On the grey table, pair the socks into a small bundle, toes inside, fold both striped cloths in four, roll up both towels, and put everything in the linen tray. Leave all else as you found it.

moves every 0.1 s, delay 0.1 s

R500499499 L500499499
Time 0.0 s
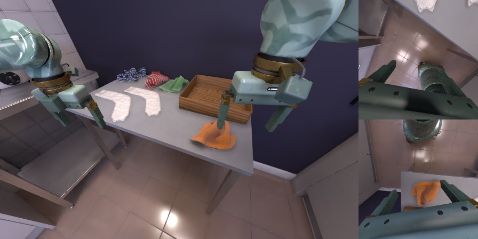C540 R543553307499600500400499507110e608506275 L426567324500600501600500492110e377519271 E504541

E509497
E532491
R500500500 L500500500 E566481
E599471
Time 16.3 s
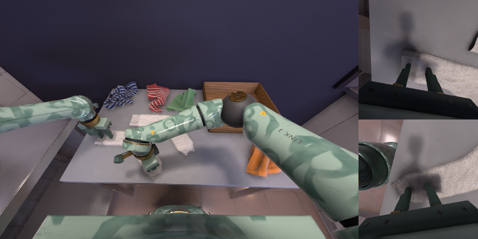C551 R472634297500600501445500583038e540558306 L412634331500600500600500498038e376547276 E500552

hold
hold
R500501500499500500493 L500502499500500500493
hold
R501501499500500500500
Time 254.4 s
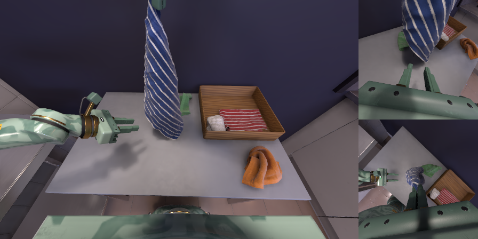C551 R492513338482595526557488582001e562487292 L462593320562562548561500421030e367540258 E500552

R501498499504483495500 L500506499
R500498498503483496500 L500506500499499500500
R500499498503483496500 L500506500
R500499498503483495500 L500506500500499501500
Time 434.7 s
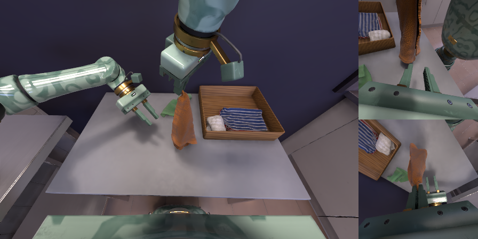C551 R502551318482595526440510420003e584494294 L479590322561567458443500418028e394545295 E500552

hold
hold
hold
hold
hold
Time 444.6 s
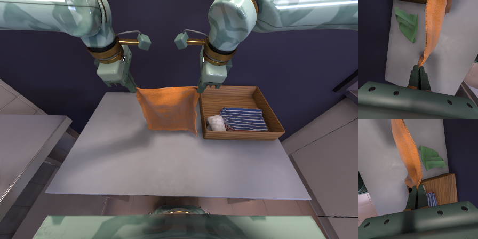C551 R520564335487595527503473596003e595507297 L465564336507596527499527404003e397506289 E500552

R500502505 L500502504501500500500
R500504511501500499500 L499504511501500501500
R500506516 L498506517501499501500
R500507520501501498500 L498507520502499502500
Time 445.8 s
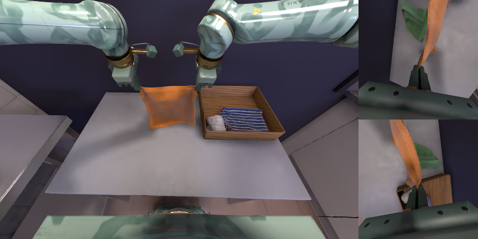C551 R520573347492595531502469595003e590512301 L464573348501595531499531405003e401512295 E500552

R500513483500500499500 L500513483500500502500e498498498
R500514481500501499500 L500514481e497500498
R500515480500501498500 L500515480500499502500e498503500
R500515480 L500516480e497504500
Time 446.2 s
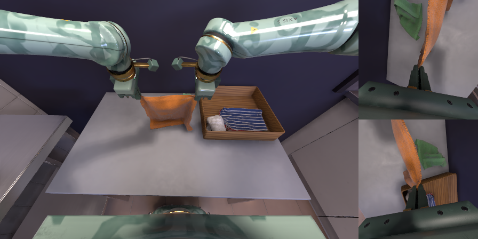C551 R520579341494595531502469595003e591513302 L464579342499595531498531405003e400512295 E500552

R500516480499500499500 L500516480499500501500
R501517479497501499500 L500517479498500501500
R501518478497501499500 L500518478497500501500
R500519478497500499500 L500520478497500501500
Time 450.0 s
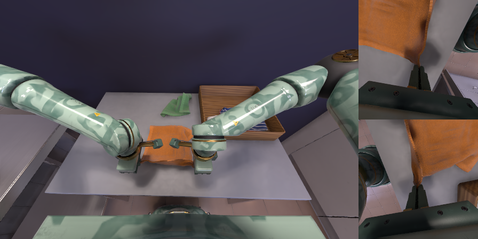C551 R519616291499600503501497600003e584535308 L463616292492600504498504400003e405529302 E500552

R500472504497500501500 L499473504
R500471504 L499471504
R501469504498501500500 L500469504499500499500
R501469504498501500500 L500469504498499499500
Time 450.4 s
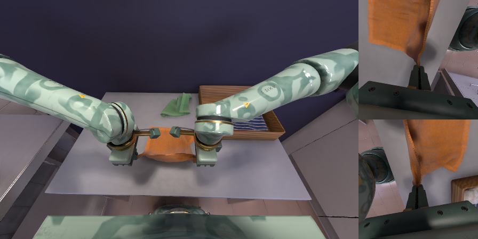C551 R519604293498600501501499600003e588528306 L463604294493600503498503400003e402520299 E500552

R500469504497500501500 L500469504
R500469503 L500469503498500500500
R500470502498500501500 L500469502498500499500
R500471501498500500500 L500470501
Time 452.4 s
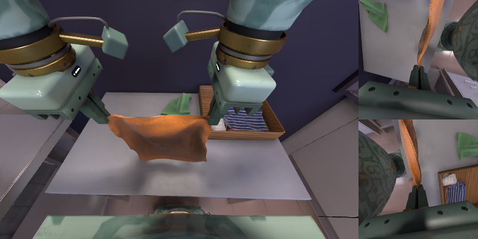C551 R520551292493600499501501600003e596500293 L463551293500600510498510400003e392492273 E500552

hold
L500499499
hold
hold
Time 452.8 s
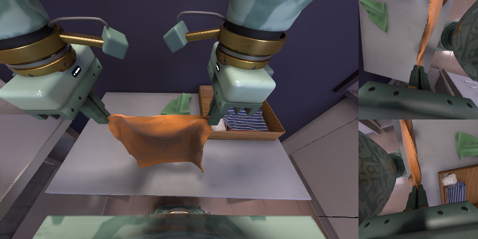C551 R520551292493600499501501600003e596500293 L463551293500600510498510400003e392492273 E500552

hold
hold
hold
hold
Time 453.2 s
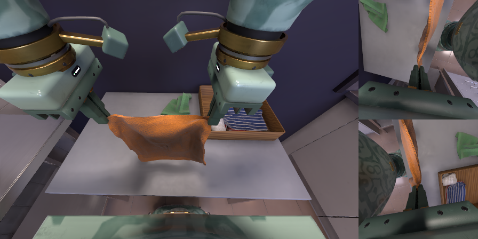C551 R520551292493600499501501600003e596500293 L463551293500600510498510400003e392492273 E500552

hold
hold
hold
hold
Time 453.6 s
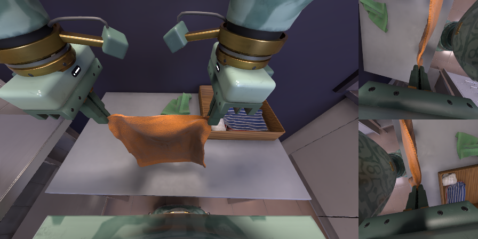C551 R520551292493600499501501600003e596500293 L463551293500600510498510400003e392492273 E500552

hold
hold
hold
hold
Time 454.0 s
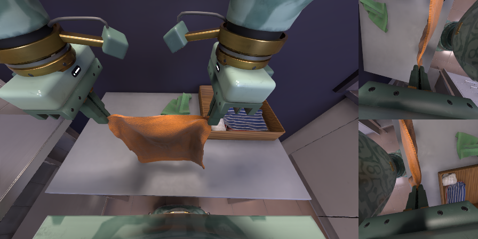C551 R520551292493600499501501600003e596500293 L463551293500600510498510400003e392492273 E500552

hold
hold
hold
hold
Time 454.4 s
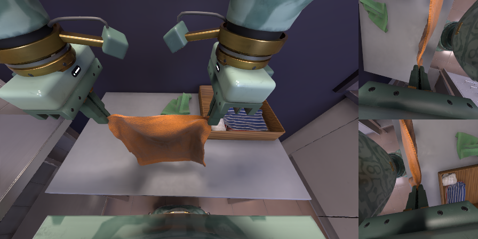C551 R520551292493600499501501600003e596500293 L463551293500600510498510400003e392492273 E500552

hold
hold
hold
hold
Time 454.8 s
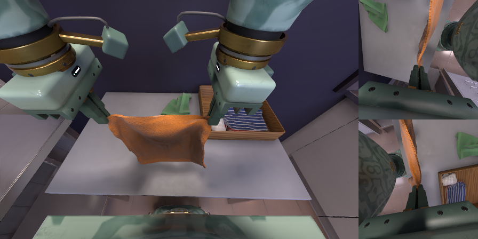C551 R520551292493600499501501600003e596500293 L463551293500600510498510400003e392492273 E500552

hold
hold
hold
hold
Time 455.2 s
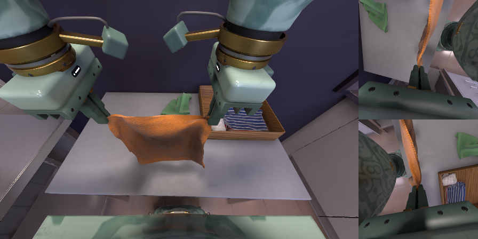C551 R520551292493600499501501600003e596500293 L463551293500600510498510400003e392492273 E500552

hold
hold
hold
R500506502501500501500 L500506502502500500500
R500512505503500501500 L500512505
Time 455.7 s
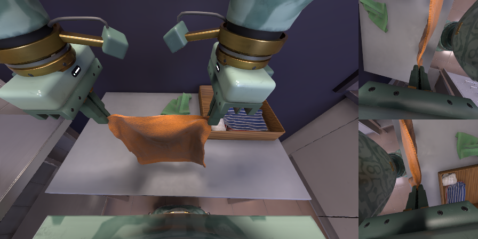C551 R520551293493600500501500600003e596500293 L463551293500599510498510401003e392492273 E500552

R500516507503500500500 L500516506502500501500
R500518507503501500500 L500518507503500501500
R500519507503500500500 L500519508503500501500
R500518508503500500500 L500518509503500501500
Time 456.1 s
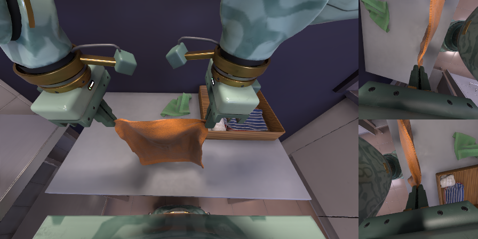C551 R520559296493600504502496600003e596503294 L463559296499599514498514401003e393494276 E500552

R500517511504500499500 L500518511
R501517513504500499500 L500517512502500500500
R500517515504500499500e498503503 L500517514502500500500
R500517516504501499500 L500517516503500501500
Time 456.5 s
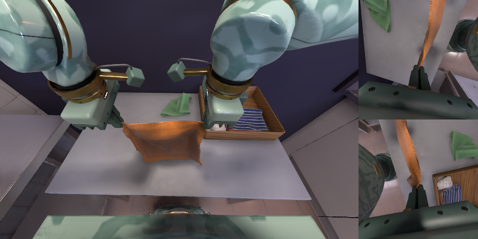C551 R520566301494599509501491600003e595506296 L463566301498599516498516401003e394498281 E500552

R500516517504501499500 L500517518
R500517518504500499500 L500517519502500500500
R500517519504500499500 L500517519502500500500
R500517520504500499500 L500518519503500501500
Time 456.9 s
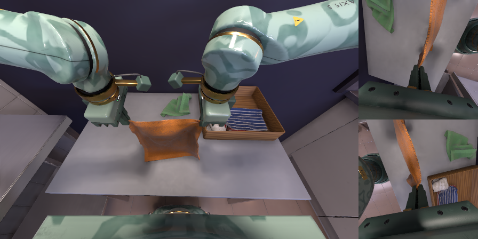C551 R520574308496599514502486599003e594508298 L463574309497598519498518402003e395503286 E500552

R500518519 L500518519
R501519520 L500518519500499500500
R501519520501500499500 L500519520
R500519521 L500520521500500500500e505512510
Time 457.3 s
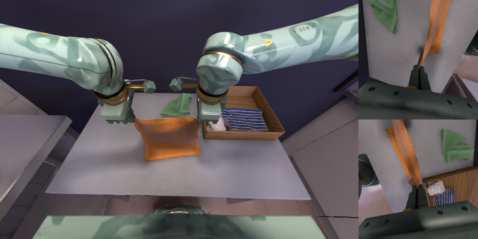C551 R520582317497599516502484599003e592513301 L463582318497598519499519402003e397509291 E500552

R500519521501500499500 L500520521500500501500
R500519521 L500519521500500501500
R500520521500500499500 L500520521
R500520521 L500520521500500500500
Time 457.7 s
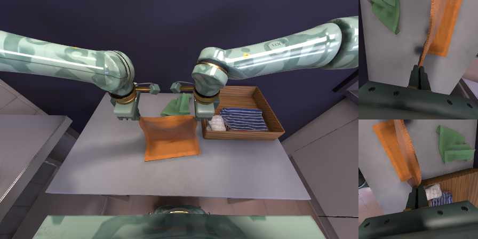C551 R520591326499599516501484599003e590518303 L463591327495598518498518402003e400514295 E500552

R500519520501500499500 L499519521499500500500
R500518520 L500518520
R500518520500500500500 L501518519499500500500
R500518520498500500500 L500518519498500500500
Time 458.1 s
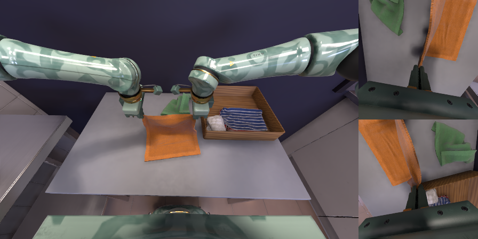C551 R520599335500599516501484599003e587523306 L463599336495599516498516401003e402521299 E500552

R500518520497500500500 L500518520498500500500
R500519519497500500500 L500519520498500500500
R500518520498500500500 L500519519498500500500
R500518520498500500500 L500518519497500500500
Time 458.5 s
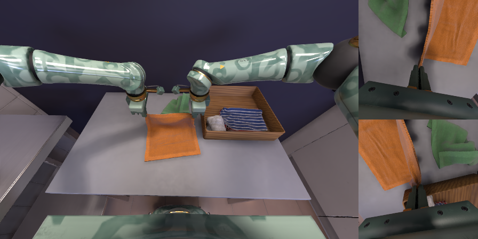C551 R520607344500599511501489599003e583529308 L464608345495599512498512401003e407528303 E500552

R500517519498500500500 L500517519497500500500
R500517517498500500500 L500517518497500500500
R500515517498500500500 L500515516498500500500
R500514515497500500500 L500514515498500500500
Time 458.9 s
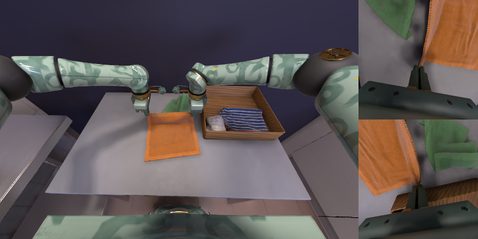C551 R520615352500600507501493600003e578535310 L464615353495600507498507400003e412535306 E500552

R500512513497500500500 L500512513498500500500
R500510511497500500500 L500510510497500500500
R500505506 L500505506
hold
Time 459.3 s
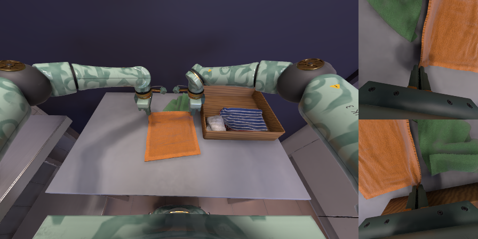C551 R520620357500600503501497600003e572541310 L464620358495600503498503400003e417540308 E500552

R500499499
hold
hold
R500501500506500499500 L499500497505499500500
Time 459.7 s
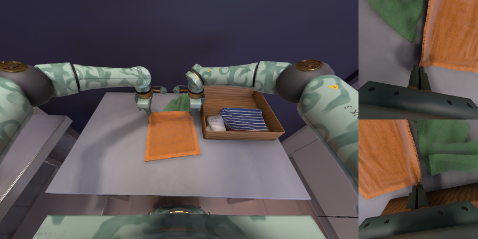C551 R520620358500600503501497600003e572541311 L464620358495600504498503400003e418541308 E500552

R500502499511500498500 L499501494511498500500
R500502498514499498500 L500501491514498499500
R499503498514499498500 L500501490514499499500
R499504498514499497500 L500502491513499499500e488494495
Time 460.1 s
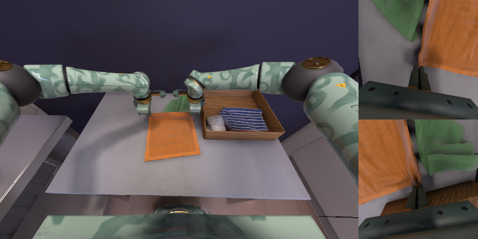C551 R520621357503598519500481598003e574540310 L463621356496598519501519402003e413539307 E500552

R499504498514499497500 L500502491513498499500
R500504498514498497500 L500502490514498499500
R500504498514498498500 L500502491514499499500
R499504497513499498500 L500504492513500499500
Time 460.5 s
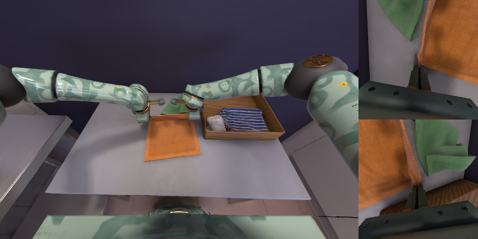C551 R520623357506592538497462593003e575539310 L463622352496593538503538407003e408537304 E500552

R499505497512500499500 L500505492512500499500
R499506497512500499500 L499507492512500500500
R499506496512500499500 L499507493512500500500
R500507496512501498500 L500508493512499499500
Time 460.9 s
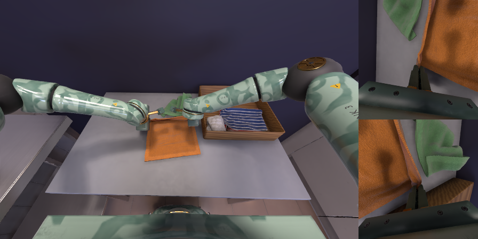C551 R520626356508584554496447584003e574540310 L463625349497585553504553415003e404541303 E500552

R500507496512501498500 L500509493512499499500
R499506496512500498500e485500501 L500509493512500499500
R499506495511500498500e469487502 L500508494512500500500
R500505496511501498500e455479501 L500506494511500500500
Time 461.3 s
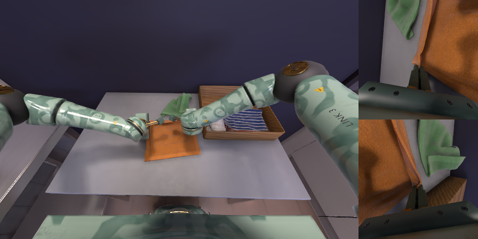C551 R519629354510573567495433574003e569542311 L463628346498574567505567426003e403549301 E500552

R502504498511501498500e450478497 L500505495511500499500
R502501500507501499500e468488497
L500501499503500500500
hold
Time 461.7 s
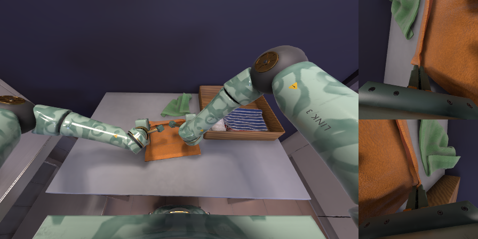C551 R520630353512565575494425566003e553534311 L463630345499566575506575434003e403555300 E500552

hold
hold
L500499499
hold
L500499500500500500510
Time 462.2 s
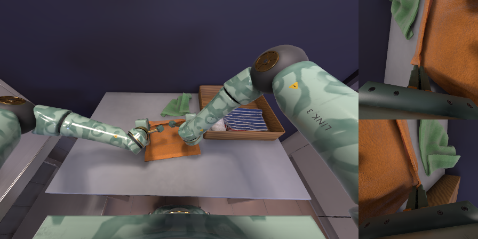C551 R519630353512565575494425566003e552534310 L463630345498566575506575434003e403556299 E500552

L500499500500500500507
hold
L500500499500500500497
hold
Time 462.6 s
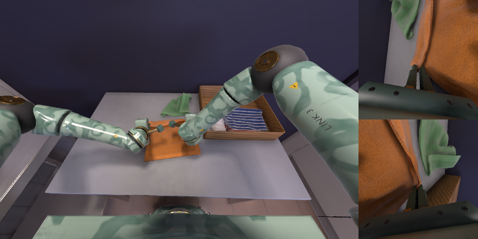C551 R519630353512565575494425566003e552534310 L463630345498566575506575434009e403556299 E500552

L500500499500500500506
hold
L500499500
L500499500500500500508
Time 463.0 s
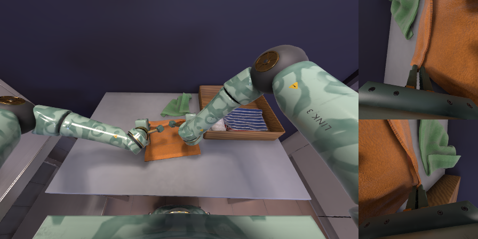C551 R519630353512565575494425566003e552534310 L463630345498566575506575434008e403556299 E500552

hold
L500499498
L500497496
L499494493
